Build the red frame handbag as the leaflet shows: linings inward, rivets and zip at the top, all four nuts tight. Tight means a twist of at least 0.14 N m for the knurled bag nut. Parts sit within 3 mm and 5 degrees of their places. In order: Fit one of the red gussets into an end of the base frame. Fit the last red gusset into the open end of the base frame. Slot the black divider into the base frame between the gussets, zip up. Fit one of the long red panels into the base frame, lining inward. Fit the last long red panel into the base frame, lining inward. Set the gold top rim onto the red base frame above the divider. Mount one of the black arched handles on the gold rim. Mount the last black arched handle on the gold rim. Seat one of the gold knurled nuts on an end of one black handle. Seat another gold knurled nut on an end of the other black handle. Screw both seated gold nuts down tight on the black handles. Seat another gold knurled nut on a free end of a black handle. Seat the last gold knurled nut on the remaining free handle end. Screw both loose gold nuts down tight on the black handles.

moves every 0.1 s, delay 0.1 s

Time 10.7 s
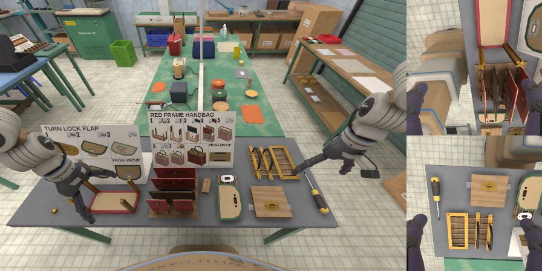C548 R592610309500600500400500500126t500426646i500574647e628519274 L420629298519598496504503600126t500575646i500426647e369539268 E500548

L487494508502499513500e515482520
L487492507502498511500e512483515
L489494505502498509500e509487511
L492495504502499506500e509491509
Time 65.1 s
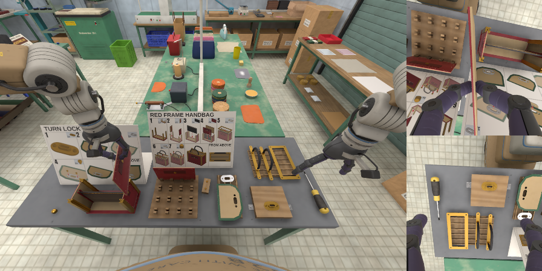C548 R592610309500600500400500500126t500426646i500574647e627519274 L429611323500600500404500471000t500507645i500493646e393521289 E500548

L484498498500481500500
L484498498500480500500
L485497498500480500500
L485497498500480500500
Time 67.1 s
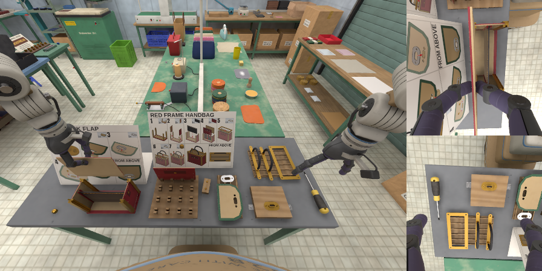C548 R593610309500600500400500500126t500426646i500574647e628519274 L401616322500600499501499400000t500507645i500493646e378527278 E500548

hold
hold
hold
hold
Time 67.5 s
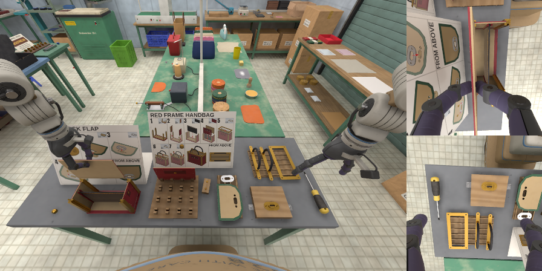C548 R593610309500600500400500500126t500426646i500574647e628519274 L401618322500600499500499400000t500507645i500493646e378527278 E500548

hold
L501498499
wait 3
L501503498502500500500
L501508498503500500500
L501511497
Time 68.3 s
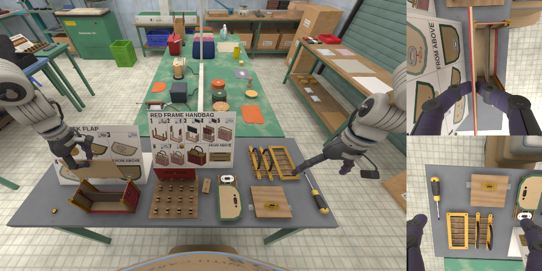C548 R593610309500600500400500500126t500426646i500574647e628519274 L402619322500600501500501400000t500507645i500493646e377528277 E500548

L500510498501500500500
hold
L500501499
hold
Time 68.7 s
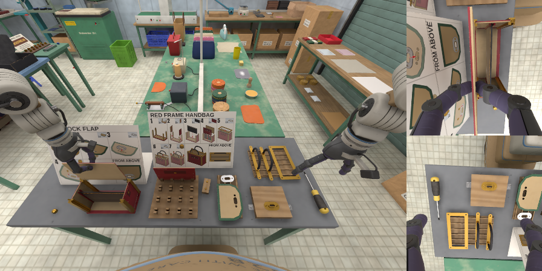C548 R593610309500600500400500500126t500426646i500574647e628519274 L402622322500600502500502400000t500507645i500493646e377530278 E500548

hold
L500502498
L500506499
L500508499e503502504
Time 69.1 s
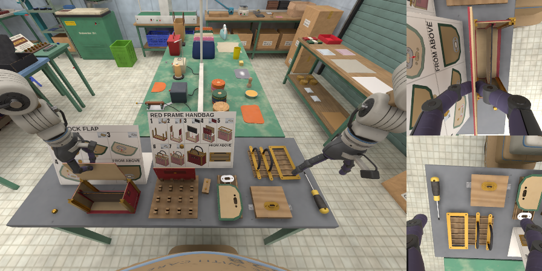C548 R593610309500600500400500500126t500426646i500574647e628519274 L402623322500600502500502400000t500507645i500493646e377530278 E500548

L500508499e502502503
L500508499e502503503
L500511498
L500518499
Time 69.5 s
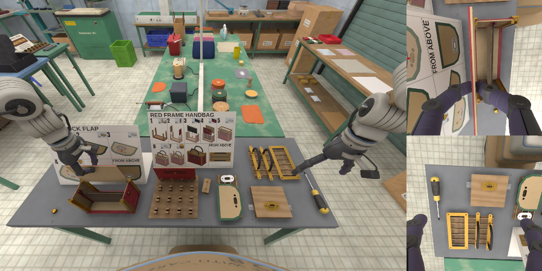C548 R593610309500600500400500500126t500426646i500574647e628519274 L402627322500600502500502400000t500507645i500493646e378532279 E500548

L500525499
L501530499
L501531498
L500532498
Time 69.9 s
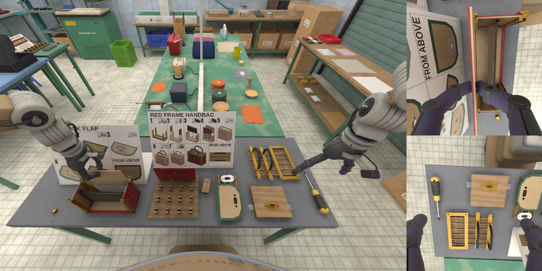C548 R593610309500600500400500500126t500426646i500574647e628519274 L402639322500600502500502400000t500507645i500493646e380539282 E500548

L500531499
L500526499
L500518499
L500512498
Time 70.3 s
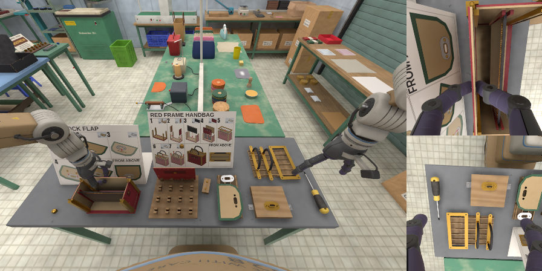C548 R593610309500600500400500500126t500426646i500574647e628519274 L402651322500600502500502400000t500507645i500493646e382546283 E500548

L500508498
L500504499501500500500
hold
hold
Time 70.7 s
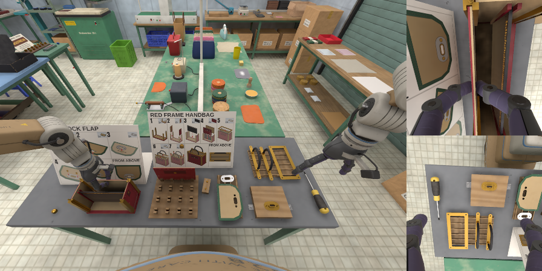C548 R593610309500600500400500500126t500426646i500574647e628519274 L402655322500600503500503400000t500507645i500493646e382548284 E500548

Lt500487493i500519490
Lt500496498i500507497
Lt500501500i500499500
Lt500503500i500497500
Lt500505500i500495500
Lt500510500i500491500
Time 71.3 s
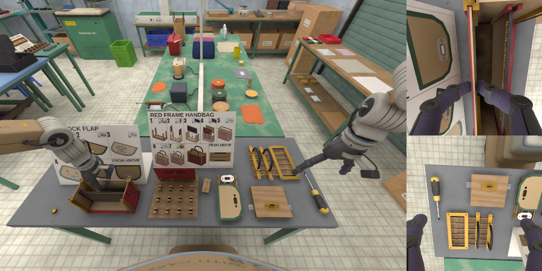C548 R593610309500600500400500500126t500426646i500574647e628519274 L402655322500600503500503400004t500511645i500490646e382548284 E500548

Lt500508501
hold
hold
hold
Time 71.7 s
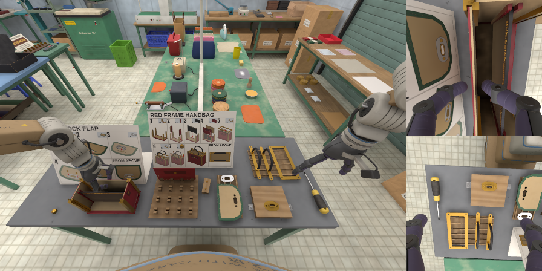C548 R593610309500600500400500500126t500426646i500574647e628519274 L402655322500600503500503400020t500519646i500482646e382548284 E500548

L500487499
L501475499t500496499i500505499
L503466499t500500501i500499500
L506464500500501500500t500496499i500505499
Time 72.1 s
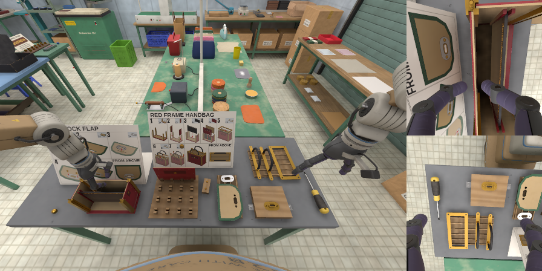C548 R593610309500600500400500500126t500426646i500574647e628519274 L402647322500600503500503400016t500517646i500484646e380543282 E500548

L509473501499507500500t500501500i500499501
L510485501499515500500t500501500i500499501
L511493501499519500500
L512496501500520501500
